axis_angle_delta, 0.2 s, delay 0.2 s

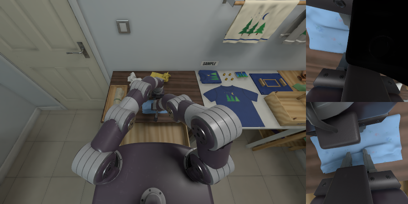R 482 -36 803, 43 -1 -90, -2 -100 0, 34. L 561 -36 798, 4 -1 -100, 1 100 -1, 36. Base. Head 0 57. Camera 13 0 1626, 54 0 -84, 0 -100 0

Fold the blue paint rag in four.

right position: 0.1 0.0 -0.4
left position: 0.1 0.0 -0.4
base: 0.0 0.0 0.0
